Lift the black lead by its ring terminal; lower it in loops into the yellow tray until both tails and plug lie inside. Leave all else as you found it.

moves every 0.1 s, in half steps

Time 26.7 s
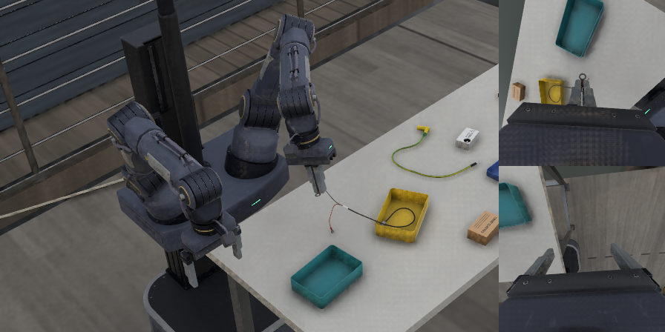C538 R455802539500600500422500437110e411746604 L516798594518596479413526542003e508741686

L538454513486500489500
L556434519482500487500
L566426519482502487500
L574422518485500486500
L581426519484500485500
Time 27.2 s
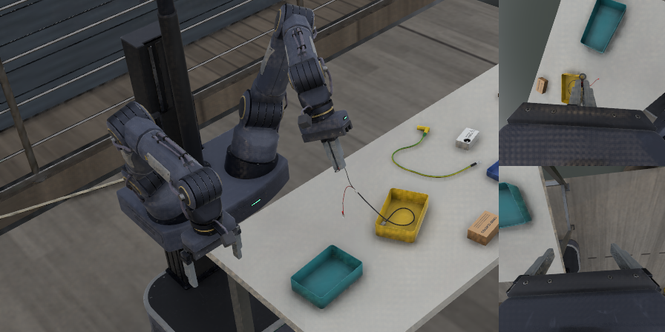C538 R455802539500600500422500437110e411746604 L531782598528590466417540538003e509738696

L582440514486500489500
L587454511489500492500
L586476502
L582496497
L583516493503500502500
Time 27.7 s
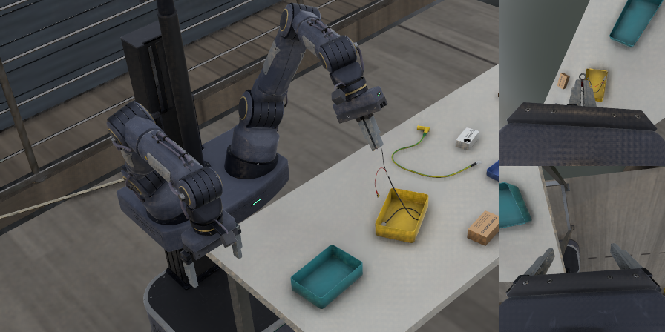C538 R455802539500600500422500437110e411746604 L553773599533585459419547535003e513739697

L580532490506500505500
L576548485510500507500
L575558484513498510500
L562558487514498511500
L550552490513500510500
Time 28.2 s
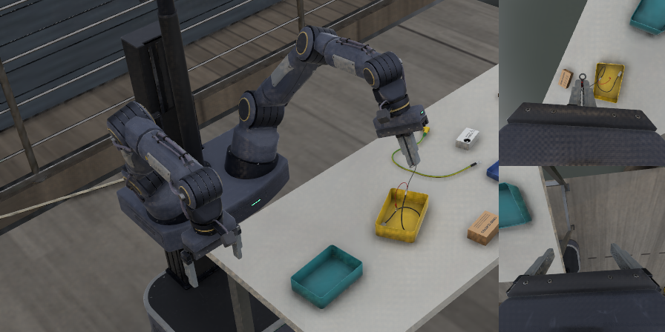C538 R455802539500600500422500437110e411746604 L571784596527591467416539538003e523750682

L526530495508500506500
hold
hold
L499498502
hold
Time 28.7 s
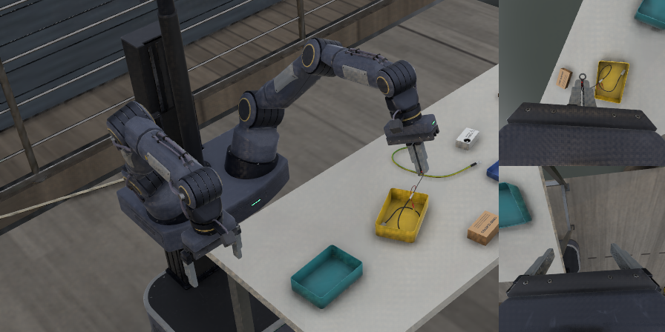C538 R455802539500600500422500437110e411746604 L576789595523593472415534540003e525755677

hold
hold
hold
hold
hold
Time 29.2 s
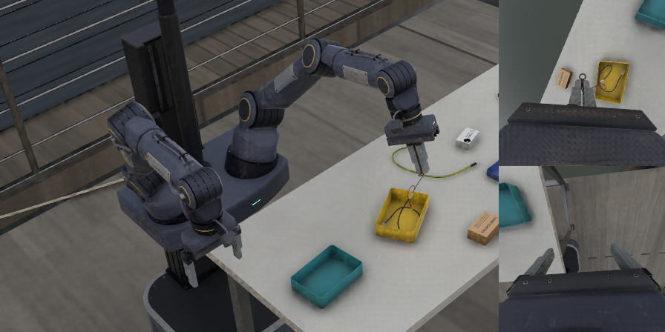C538 R455802539500600500422500437110e411746604 L576789594523593472415534540003e525755677

hold
hold
hold
hold
hold
